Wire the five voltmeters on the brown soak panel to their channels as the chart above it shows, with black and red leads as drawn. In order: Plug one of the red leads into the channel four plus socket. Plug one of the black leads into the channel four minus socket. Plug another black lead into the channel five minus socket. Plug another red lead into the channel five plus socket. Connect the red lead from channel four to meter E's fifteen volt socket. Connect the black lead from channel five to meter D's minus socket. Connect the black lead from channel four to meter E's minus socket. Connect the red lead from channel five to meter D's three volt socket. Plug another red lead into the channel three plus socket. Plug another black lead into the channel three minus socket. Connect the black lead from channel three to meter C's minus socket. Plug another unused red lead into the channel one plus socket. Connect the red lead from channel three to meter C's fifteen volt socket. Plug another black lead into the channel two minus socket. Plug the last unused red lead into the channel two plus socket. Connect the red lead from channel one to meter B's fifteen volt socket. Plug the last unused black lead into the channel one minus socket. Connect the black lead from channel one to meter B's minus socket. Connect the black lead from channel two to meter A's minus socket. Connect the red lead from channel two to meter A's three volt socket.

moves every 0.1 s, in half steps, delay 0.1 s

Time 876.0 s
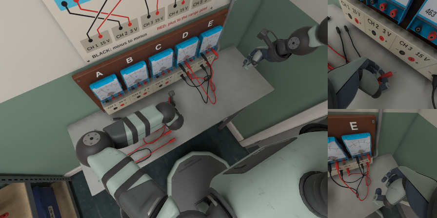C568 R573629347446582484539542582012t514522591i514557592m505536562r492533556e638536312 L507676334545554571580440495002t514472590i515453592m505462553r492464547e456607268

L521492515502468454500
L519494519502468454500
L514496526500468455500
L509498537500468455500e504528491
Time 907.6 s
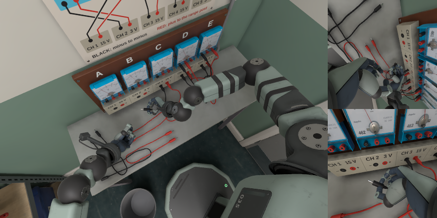C568 R482673321426565481504533594002t514528590i517546592m506537553r491536547e578620333 L471647296554505584507400502012t514478590i515444592m505463562r492467555e447607189

R535466511462538515500t502508496i502493496
R535468511462538515500
R535470514460538516500t502509496i501492496
R533470515460538516500e528488503
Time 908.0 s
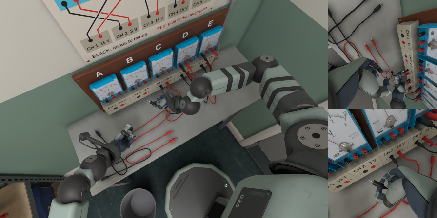C568 R489666324415551486522558578002t515528590i517546592m506537553r491536547e583617334 L471647296554505584507400502012t514478590i515444592m505463562r492467555e447607189

R531470519460538516500
R529472520460540516500
R527472523460540516500t501508496
R522474531462538515500
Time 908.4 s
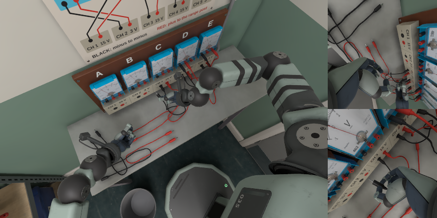C568 R495660328408538499533580550002t515528590i516546592m506537553r491536547e590613335 L471647296554505584507400502012t514478590i515444592m505463562r492467555e447607189

R517476541465534515500e529468501
R503484543474524512500
R496492538487512506500
R494498520
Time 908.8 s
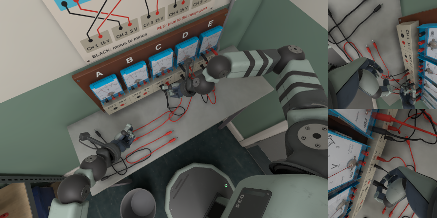C568 R498655337406531513533592521002t514528590i516546592m506537553r491536547e596608336 L471647296554505584507400502012t514478590i515444592m505463562r492467555e447607189

R497498507500502500500
hold
R502498496500500500500
hold
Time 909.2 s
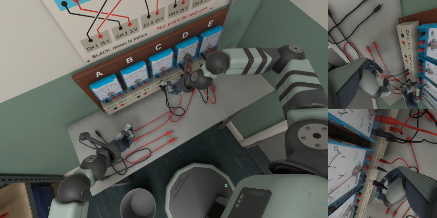C568 R497655340406530515533593518002t514528590i516546592m506537553r491536547e596608336 L471647296554505584507400502012t514478590i515444592m505463562r492467555e447607189

hold
hold
hold
hold
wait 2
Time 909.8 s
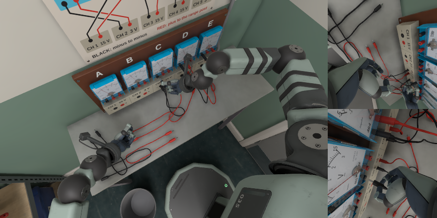C568 R497655340406530514533593518002t514528590i516546592m506537553r491536547e596608336 L471647296554505584507400502012t514478590i515444592m505463562r492467555e447607189

R494504502496496498500
R490508504492492495500
R492506503492492495500
R497502502
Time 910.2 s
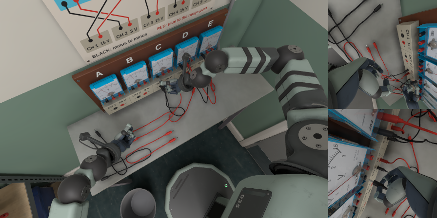C568 R496656341406532511534593516002t514528590i516546592m506537553r491536547e595608336 L471647296554505584507400502012t514478590i515444592m505463562r492467555e447607189

hold
R501498497500500500500
hold
hold
R498498501
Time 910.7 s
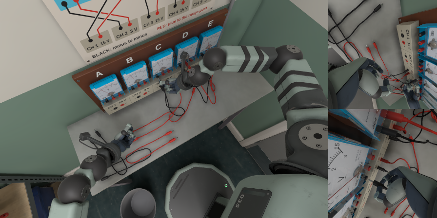C568 R496657341406533509534593515002t514528590i516546592m506537553r491536547e595608336 L471647296554505584507400502012t514478590i515444592m505463562r492467555e447607189

R497496507
R496496509502502496500
R498496508505502492500
R499496506501504502500
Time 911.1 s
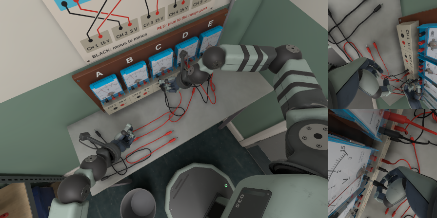C568 R495657343406534509535592516002t514528590i516546592m506537553r491536547e593608336 L471647296554505584507400502012t514478590i515444592m505463562r492467555e447607189

R499494506497506514500
R500494504494504513500t502510496i502490494
R500494504497502507500t503512495i503489493
Rt503513494i503487492
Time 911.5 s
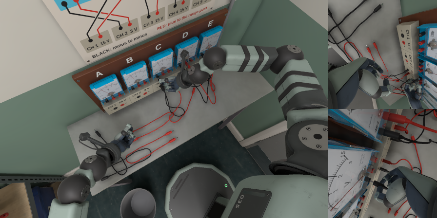C568 R495656344405530511532594513002t514528590i516547592m506537553r491536547e595608336 L471647296554505584507400502012t514478590i515444592m505463562r492467555e447607189

Rt503515492i503486490
Rt503516491i503485489
R499496506499502503500t503517491i504484489
R497494511496502509500
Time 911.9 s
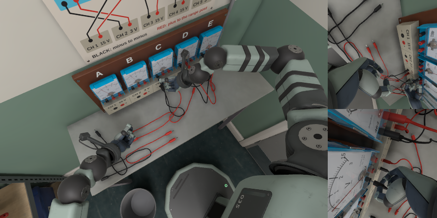C568 R495656344405530511531594513002t514528590i516547592m506537553r491536547e595608336 L471647296554505584507400502012t514478590i515444592m505463562r492467555e447607189

R496492517500504507500
R495492518507502493500e478492507
R493490519512502481500
R491490523514502477500
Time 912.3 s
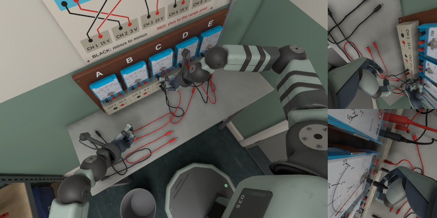C568 R495656345405529512531594513001t513529590i515547592m506537553r491536547e595607336 L471647296554505584507400502012t514478590i515444592m505463562r492467555e447607189

R491492523
R491492523499502506500
R495494518493502516500
R498492515
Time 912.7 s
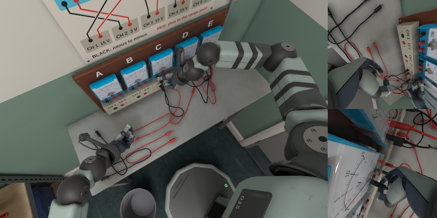C568 R494656347408537513539590517001t511529589i515547592m506537553r491536547e590606337 L470647296554505584507400502012t514478590i515444592m505463562r492467555e447607189

hold
hold
R498494508t504513493i503487491 L493500497
R500496500t501504498i501495497 L485500491
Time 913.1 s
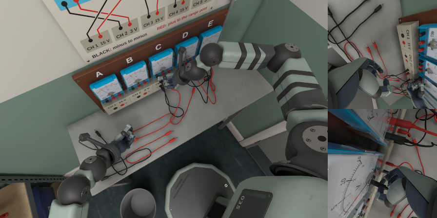C568 R494656347407534513535592515001t511529590i515547592m506537553r491536547e592606337 L471647296554505584507400502012t514478590i515444592m505463562r492467555e447607189

R502498496t500499500i500500501 L474500485
R503498493i500501500 L468500480
R506498494t500499500 L465498475
R509496492i500501500 L462498474
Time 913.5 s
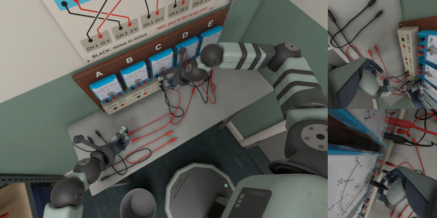C568 R494656347407533514535593515003t511527590i515548593m506537553r491536547e593606337 L466647294554505584507400502012t514478590i515444592m505463562r492467555e446606186

R517494489t500497500i499503500 L463498476
R528490487t500499500i499502500 L463498476
R543486485t501496500i499505499m500499502r500499502 L463498476
R553482476500498500500t502496500i499506499m500500505r500498505 L465498477
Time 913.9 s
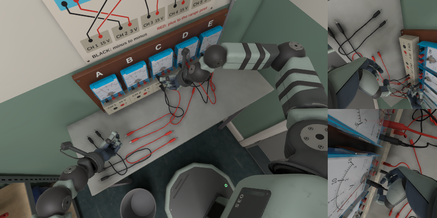C568 R497655345407533514535593515007t511525590i515551593m506537553r491536547e596605336 L458647289554505584507400502012t514478590i515444592m505463562r492467555e446604182

R552480451504492500500t503497500m500499506r501498506 L466498476
R540480425509484499500t502500501m500499506r500499505 L466498476
R517490414517470497500m500500505r500500504 L463500476
R495502418523460495500e486514504 L462500477
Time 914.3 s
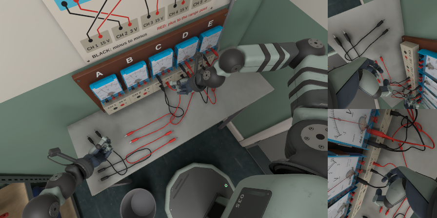C568 R507651336406532510534592520012t513522590i514557592m506536559r492534553e605600335 L450647285554505584507400502012t514478590i515444592m505463562r492467555e445603179

R480512427527454495500t501500500e470528505 L469498481
R475516438532454494500 L480498487
R472518444535454495500 L490500492
R471518447535454495500
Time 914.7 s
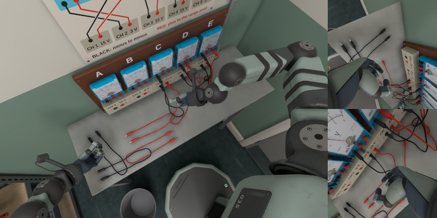C568 R504653320408536487527584546012t514523591i514557592m506537562r491534555e600604335 L443647281554505584507400502012t514478590i515444592m505463562r492467555e445601178

R469520451535456495500
R467520455536460494500 L503498498
R466522458538460493500
R466522460539460494500e445534492 L502498499
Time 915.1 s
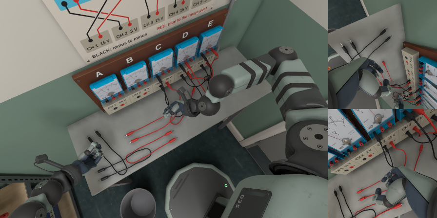C568 R498658309417546469511568572012t514523591i514557592m506537562r491534555e590610336 L443647281554506584507400502012t514478590i515444592m505463562r492467555e445601178

R466524460541462493500e446538489
R465526463541464493500e444536486
R462526462542464492500e444534486
R461530465543466494500e453530485
